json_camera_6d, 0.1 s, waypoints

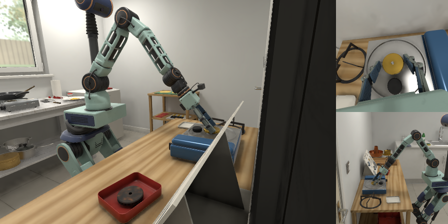R 195 62 815, 63 78 2, -26 24 -94, 79. Base. Camera 354, -2 -97 -24
{"arm": {"position": [0.195, 0.062, 0.815], "rotation": [0.731, -0.585, -0.351, -0.259, 0.239, -0.936], "gripper": 0.079}, "base": [0.000, 0.000, 0.000]}

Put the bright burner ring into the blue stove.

{"arm": {"position": [0.193, 0.062, 0.815], "rotation": [0.730, -0.585, -0.353, -0.260, 0.240, -0.935], "gripper": 0.082}, "base": [0.000, 0.000, 0.000]}
